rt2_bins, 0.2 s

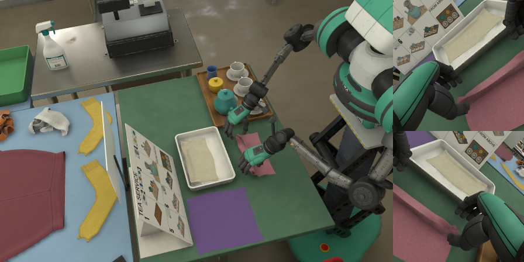R 424 -205 47, 0 9 -100, 99 13 1, 43, tips 15 18 124, 21 75 125, 4 75 126, -13 76 121, -28 78 109. L 422 -27 48, 2 -7 -100, -99 13 -3, 42, tips 15 -18 124, 21 -75 125, 4 -75 125, -13 -76 122, -28 -77 110. Base. Camera 759 861 1282, -10 -67 -73, -97 22 -7

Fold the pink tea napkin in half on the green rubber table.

0 122 129 130 126 135 128 142 128 128 128 128 128 128 128 128 128 128 128 128 128 128 128 123 129 130 130 135 128 142 128 128 128 128 128 128 128 128 128 128 128 128 128 128 128 128 128 128
